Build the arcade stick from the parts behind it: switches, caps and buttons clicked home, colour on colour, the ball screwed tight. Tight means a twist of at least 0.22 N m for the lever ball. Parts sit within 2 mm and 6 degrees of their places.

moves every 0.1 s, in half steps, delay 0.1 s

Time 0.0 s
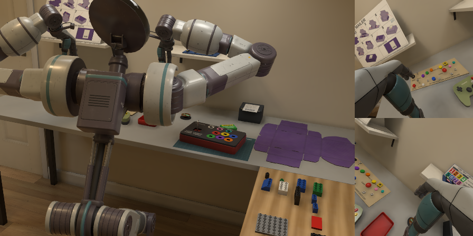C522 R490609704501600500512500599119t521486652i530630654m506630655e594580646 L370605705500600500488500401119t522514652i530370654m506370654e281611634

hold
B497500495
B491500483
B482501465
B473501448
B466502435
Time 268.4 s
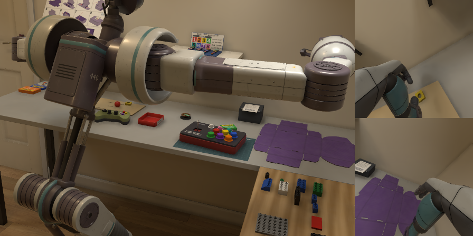C522 R659609616500600500561500579119t521486652i530630654m506630655e603563488 L437660753500600499476499403025t524473633i525410636m508446593e330587674

L483564514502490499500
L495546506502494499500
L498526501
hold
hold
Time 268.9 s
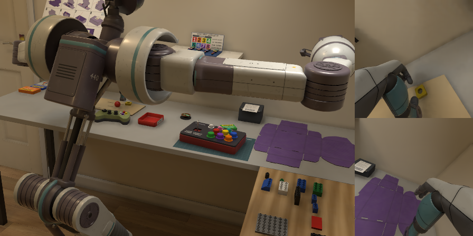C522 R659609616500600500561500579119t521486652i530630654m506630655e603563488 L433672756500600500482500402025t524473633i525410636m508446593e331592673

hold
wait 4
L510510499
L516520497
L520532496
L515532500
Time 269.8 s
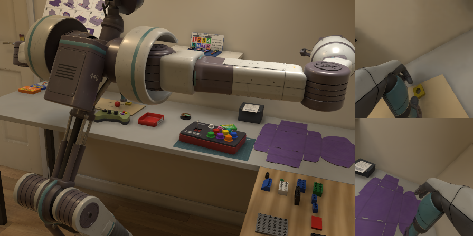C522 R659609616500600500561500579119t521486652i530630654m506630655e603563488 L435674756500600500482500402025t524473633i525410636m508446593e332594674

L508528500e513506507
L502516499
L500508500
hold
hold
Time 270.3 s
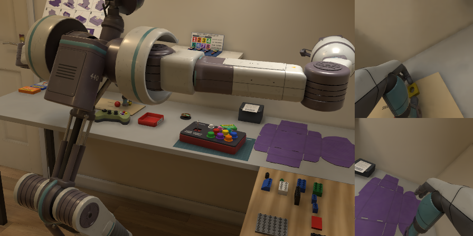C522 R659609616500600500561500579119t521486652i530630654m506630655e603563488 L437679755500600500482500402025t524473633i525410635m508446593e334595675

hold
Lt500497500i500504500
Lt500496500i500505500
Li501505500
Lt501497500i501505500
L500500500i501505500
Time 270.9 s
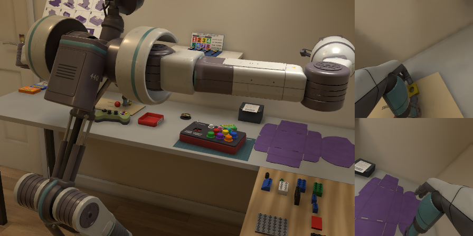C522 R659609616500600500561500579119t521486652i530630654m506630655e603563488 L437679755500600500482500402019t524470633i525415635m508446593e334595675

Lt500498500i500505500
Lt500500499i500502499
Lt501496498i501505497m500500497
Lt501491497i502508496m500501496
Lt501491497i502509496m500500496
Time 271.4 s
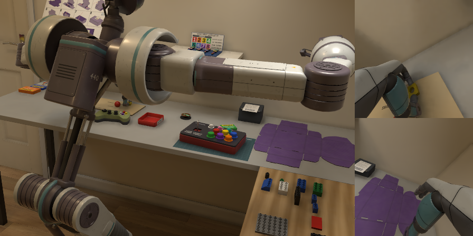C522 R659609616500600500561500579119t521486652i530630654m506630655e603563488 L437679755500600500482500402015t525468632i526419634m508446591e334595675

L500496500t500490497i501511496m500500496
L500488500i501511496m500500496
L500470500m500500496
L501452497m500500496
L508432491498502501500
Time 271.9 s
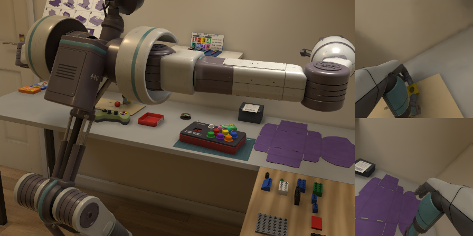C522 R659609616500600500561500579119t521486652i530630654m506630655e603563488 L437676756500600500482500402014t524467633i526419635m509446585e334595674

L516416483498504501500m500500496
L528410468500506500500e495468506
L545418450500508500500
L563440432498508501500m500499498
L575466420498506501500
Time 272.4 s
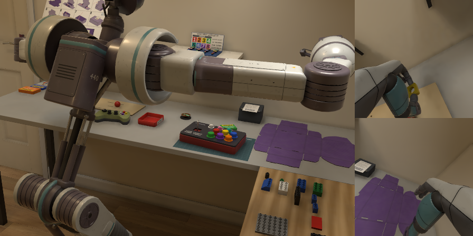C522 R659609616500600500561500579119t521486652i530630654m506630655e603563488 L443656748500600500478501402014t524467633i526418635m509446580e332588675

L581488416499506503500e538510520
L582498414501506502500e543512522
L582500414500508500500e547514523
L579504412498508501500e551520522
L580500414498508501500e560520523
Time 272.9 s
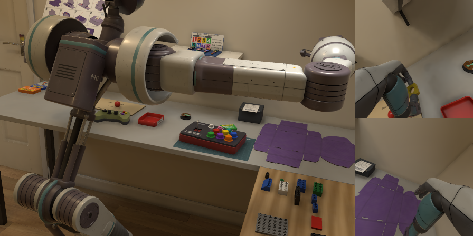C522 R659609616500600500561500579119t521486652i530630654m506630655e603563488 L463653726500600500473500404015t524467633i526418635m509445579e341591680

L582500414498506501500e564522524
L581502412500506500500e570524524
L582500414500506500500e574524523
L582500414500508500500e580524521
L582500414498508501500e586524519
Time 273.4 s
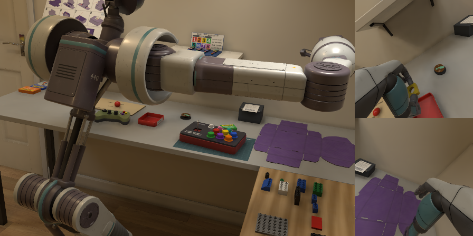C522 R659609616500600500561500579119t521486652i530630654m506630655e603563488 L483653705500600500468500405015t524467633i526418635m509445579e357596685

L580500414498508501500e589524516
L580502414498506501500e592524513
L582502414500506500500e598520511
L582500414500508500500
L581500412500508500500
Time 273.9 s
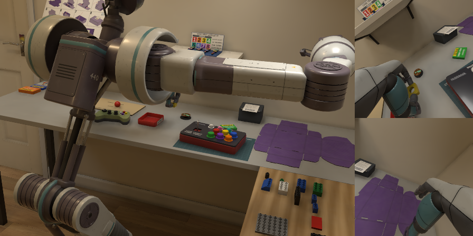C522 R659609616500600500561500579119t521486652i530630654m506630655e603563488 L503653683500600500462500407015t524467633i526418635m509445579e379602689

L579500412500506500500e606522498
L580500414500506500500e609518493
L579500417500506500500e606516490
L572502423500506500500e596516485
L559506435500506500500e581514485
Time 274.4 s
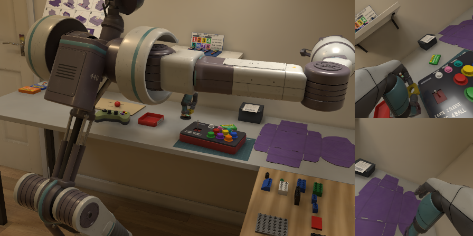C522 R659609616500600500561500579119t521486652i530630654m506630655e603563488 L523653661500600500457500410014t524467633i526418635m509445579e405607688

L544504453e558510486
L528508468
L514504485
L505506494
hold
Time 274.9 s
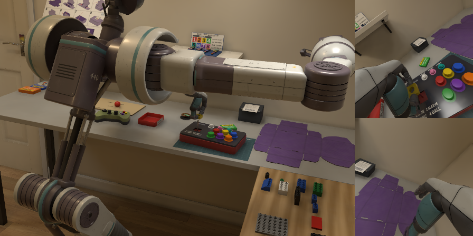C522 R659609616500600500561500579119t521486652i530630654m506630655e603563488 L531655652500600500455500411014t524467633i526418635m509445579e419610685

hold
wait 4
L500502500
L500504500502498499500
L500508500
L502512499
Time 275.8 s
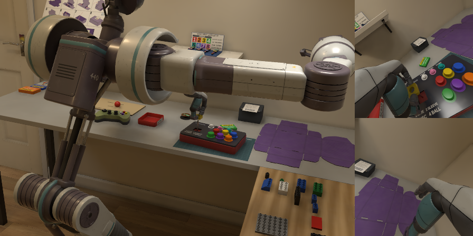C522 R659609616500600500561500579119t521486652i530630654m506630655e603563488 L531655652500600500456500410014t524467633i526418635m509445579e419611684

L500524500
L500534500
L500544500e494516495
L501546502
L501544502
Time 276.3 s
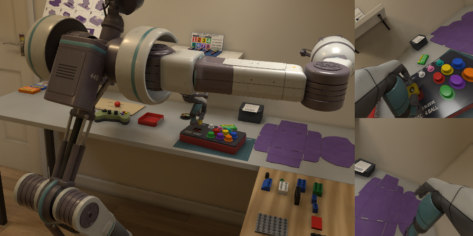C522 R659609616500600500561500579119t521486652i530630654m506630655e603563488 L531663652500600500456500410014t524467633i526418635m509445579e419614683

L500536500
L500524500
L498516501
hold
L501504502
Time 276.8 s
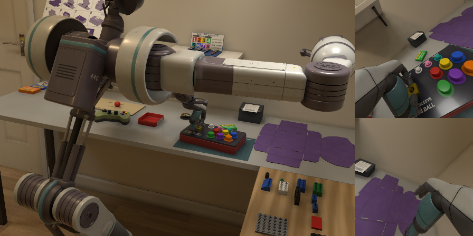C522 R659609616500600500561500579119t521486652i530630654m506630655e603563488 L531670652500600500456500410015t524467633i526418635m509445579e418617682

hold
L502504499
L501504497
L501504496
L499502496
L497502499
L498504501
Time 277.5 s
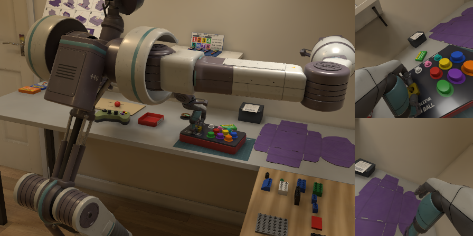C522 R659609616500600500561500579119t521486652i530630654m506630655e603563488 L532670652501600501456501410015t524467633i526418635m509445579e418618682

L501504502
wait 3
Lt500495498i501506498
Lt500499500i500501500
Lt500501500i500499500
hold
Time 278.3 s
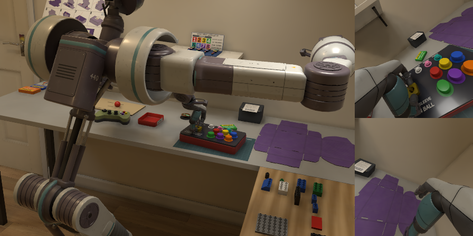C522 R659609616500600500561500579119t521486652i530630654m506630655e603563488 L531670652501600501456501410015t524467633i526418635m509445579e417618682

Lt500501499i500499500
Lt500502500
Lt500506501i499494501m500500501
Lt500506501i499492501m500501507
Lt500505500i499492501m500502509
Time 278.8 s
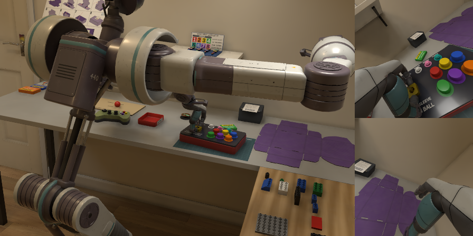C522 R659609616500600500561500579119t521486652i530630654m506630655e603563488 L531670652500600500456501410021t524471633i526415634m509445579e417618682

Lt500503500i499494501m500501509
Lm500499507
Lt500499500i499499501m500499505
L500500500t500495499i500504500m500499501
L500494500t501491498i501508498m500500496e501490504
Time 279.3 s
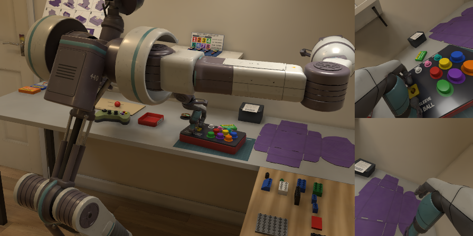C522 R659609616500600500561500579119t521486652i530630654m506630655e603563488 L531670652501600501456501410026t524474633i525410634m509446592e417618682

L500484500t501489497i502511497
L500468500t500502501i500497501m500500503
L499454498
L500436500e510470512
L500432500m500500501e511466513
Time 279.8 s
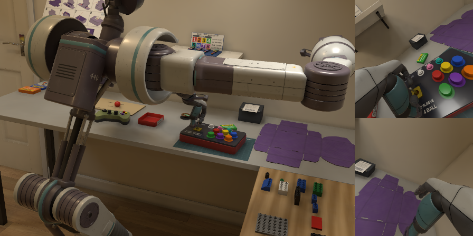C522 R659609616500600500561500579119t521486652i530630654m506630655e603563488 L531663652500600500456500410022t524471633i525412635m509446593e418615683

L500436500e512468511
L500452500e509478508
L500464500
L500482500
hold
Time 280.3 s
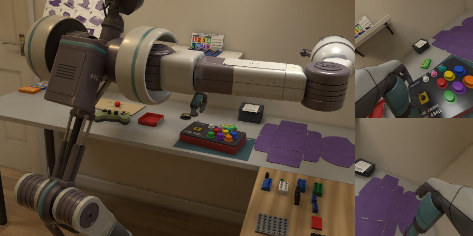C522 R659609616500600500561500579119t521486652i530630654m506630655e603563488 L531650652500600500456501410023t524472633i525411635m509446593e420608685

hold
hold
L490500507t500496500i500503500
L474500517t500495500i500507500
L448502533i500505500
L426502544i501505500e411490515
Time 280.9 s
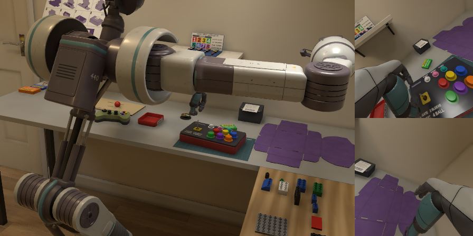C522 R659609616500600500561500579119t521486652i530630654m506630655e603563488 L529649654500600500456501410019t524469633i525414635m509446593e418608686

L407504558i501505500e386482517
L400502563t500498500e372478513
L397504566t500497500i500502500e366480506
L397502566t500496500e363478499
L395502566t500500499i500501500e363476491
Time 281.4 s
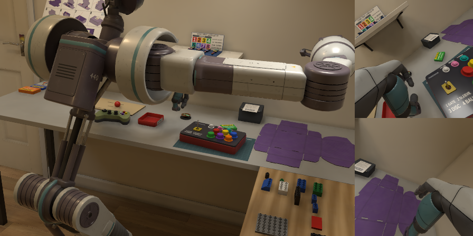C522 R659609616500600500561500579119t521486652i530630654m506630655e603563488 L508650667501600501456501410012t524466633i526421635m509446593e390604689

L394500564t500498499i501504499m500500498e364472482
L394502564t500499500i500500501m499500500e366470475
L394504564t500498499i500502499m500500499e371468469
L397502566t499499500i499498500m500500501e374464464
L397502566e377462457
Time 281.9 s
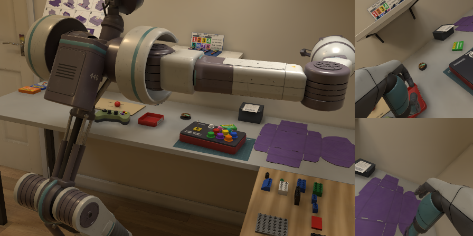C522 R659609616500600500561500579119t521486652i530630654m506630655e603563488 L482651684500600501456501410008t525463633i527423635m508446592e357597685

L397500566498502501500t500500501e384460450
L395502566e389460447
L395502566e397460444
L395502566e404456442
L396502564
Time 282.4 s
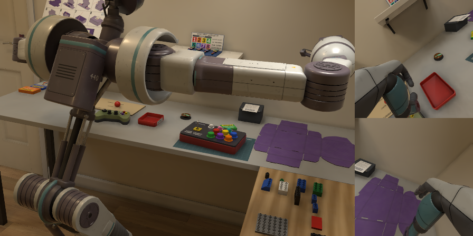C522 R659609616500600500561500579119t521486652i530630654m506630655e603563488 L456651700500600500455500411008t524462633i526422635m508446593e328588673

L394502564
L396504564
L395502566
L397502566
L395502566
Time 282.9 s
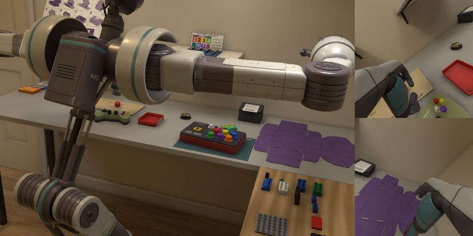C522 R659609616500600500561500579119t521486652i530630654m506630655e603563488 L430652717499600500454500411008t524462633i526422635m508446593e310578658

L394502564
L394502564
L395502566
L397502566499500498500
L396502564
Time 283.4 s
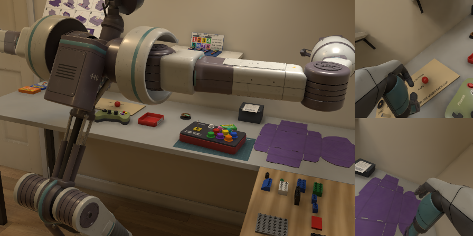C522 R659609616500600500561500579119t521486652i530630654m506630655e603563488 L404652733499600500455500411008t524462633i526422635m508446593e299572647

L396502564
L394502564
L397506566
L400518563502502499500
L409532558
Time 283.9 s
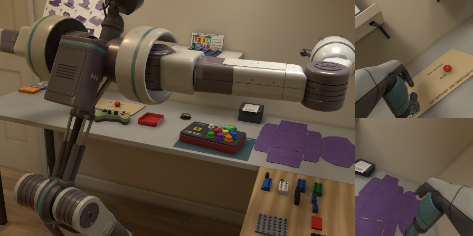C522 R659609616500600500561500579119t521486652i530630654m506630655e603563488 L378653750500600500454500411008t524462633i526422635m508446593e296569642

L428546545
L455556529
L479550513501500502500
L491534505
L499514503
